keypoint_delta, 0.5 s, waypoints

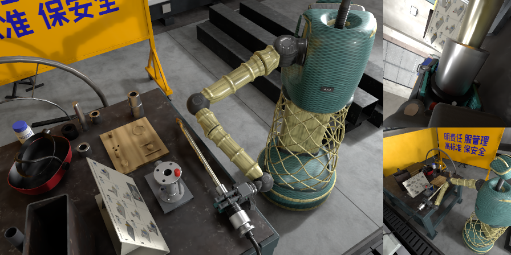R 49 1155 681, -88 0 -48, -8 99 15, 49. Base. Camera 1226, -4 71 71, 100 6 0

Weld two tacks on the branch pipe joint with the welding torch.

R550458476522474489508451473 B500500500
